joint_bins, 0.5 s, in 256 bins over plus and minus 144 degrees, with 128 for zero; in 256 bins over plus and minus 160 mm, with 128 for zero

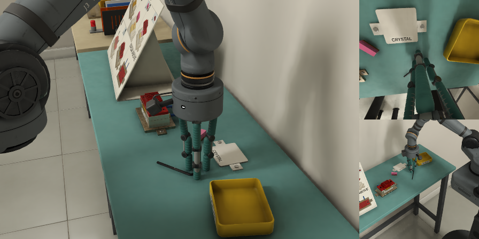R joints 22 -54 51 103 -8 31 -16, 527 139 14, 0 0 -100, 64 -77 0, 27. Torso joints 849. Base. Camera 297 -572 550, 23 84 -49, 96 -27 -2

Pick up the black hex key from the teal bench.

128 128 128 128 128 128 128 34 128 128 128 128
